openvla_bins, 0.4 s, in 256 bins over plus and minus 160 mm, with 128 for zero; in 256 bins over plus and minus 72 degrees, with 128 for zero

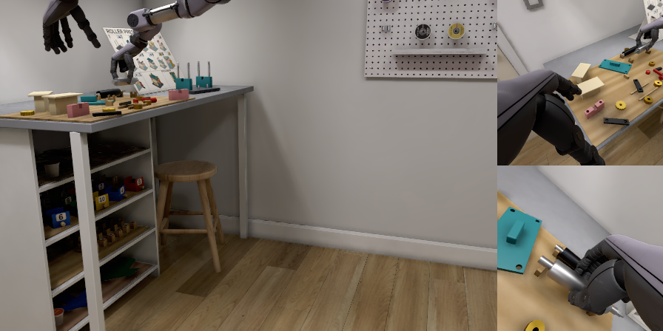R -451 -310 1755, 1 97 24, -96 -5 27, 23, tips 15 29 124, 22 67 125, 5 67 125, -11 41 60, -27 38 55. L -423 -305 1219, 26 80 55, 83 10 -54, 96, tips 15 12 123, 26 -105 124, 5 -106 125, -16 -106 122, -40 -102 103. Base. Camera 998, -1 -97 -24

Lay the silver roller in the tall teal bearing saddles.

182 114 110 127 77 115 22 128 128 128 128 128 128 128 128 128 128 129 125 128 129 127 128 128 128 128 128 128 255 128 128 128 128 128 128 128 128 128 128 128 128 128 128 128 128 128 128
